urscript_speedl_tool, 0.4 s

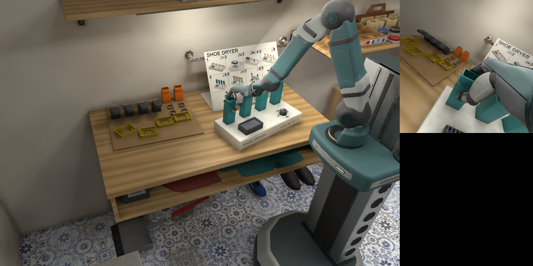R 148 807 1215, -36 93 -4, -51 -16 84, 30, tips 15 25 124, 23 70 125, 7 70 125. Base. Camera 1751, 1 62 78, 100 -1 0

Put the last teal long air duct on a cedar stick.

speedl(in_tool([0.000, 0.000, 0.000, 0.00, 0.00, 0.00]), a=5)
rq_move(177)
set_thumb([-0.008, -0.078, 0.027])
set_index([0.004, 0.042, 0.011])
set_middle([0.003, 0.035, 0.011])
set_base([0.000, 0.000, 0.000])
